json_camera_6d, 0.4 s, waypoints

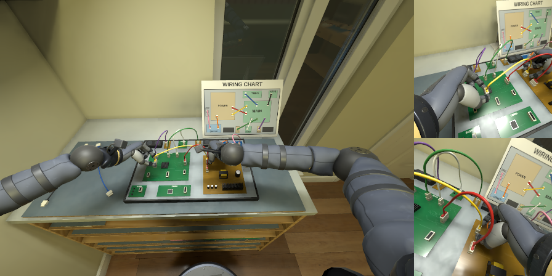R 7 90 692, -29 63 72, -1 -76 65, 13, tips 15 27 124, 15 67 125, 7 43 72, -10 41 62, -21 39 58. L -210 89 616, 57 58 58, 2 70 -72, 5, tips 15 -32 124, 16 -60 126, 6 -44 66, -10 -42 58, -21 -40 53. Base. Camera 626, 0 -70 -71
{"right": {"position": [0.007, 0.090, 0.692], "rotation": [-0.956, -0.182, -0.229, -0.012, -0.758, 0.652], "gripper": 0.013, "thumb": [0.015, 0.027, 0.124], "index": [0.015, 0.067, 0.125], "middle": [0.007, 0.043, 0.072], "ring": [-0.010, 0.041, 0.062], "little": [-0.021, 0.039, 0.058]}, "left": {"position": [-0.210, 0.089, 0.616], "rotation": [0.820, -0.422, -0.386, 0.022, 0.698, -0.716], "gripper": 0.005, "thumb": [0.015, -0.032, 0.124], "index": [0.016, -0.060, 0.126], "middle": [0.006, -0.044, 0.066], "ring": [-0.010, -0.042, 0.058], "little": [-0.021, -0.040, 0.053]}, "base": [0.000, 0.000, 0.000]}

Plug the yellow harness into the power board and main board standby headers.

{"right": {"position": [0.024, 0.088, 0.650], "rotation": [-0.966, -0.164, -0.202, -0.013, -0.745, 0.667], "gripper": 0.016, "thumb": [0.015, 0.025, 0.124], "index": [0.015, 0.069, 0.125], "middle": [0.007, 0.044, 0.074], "ring": [-0.010, 0.041, 0.065], "little": [-0.021, 0.039, 0.059]}, "left": {"position": [-0.173, 0.097, 0.621], "rotation": [0.855, -0.403, -0.326, 0.025, 0.660, -0.751], "gripper": 0.000, "thumb": [0.016, -0.037, 0.123], "index": [0.017, -0.053, 0.124], "middle": [0.006, -0.044, 0.066], "ring": [-0.010, -0.042, 0.058], "little": [-0.021, -0.040, 0.053]}, "base": [0.000, 0.000, 0.000]}
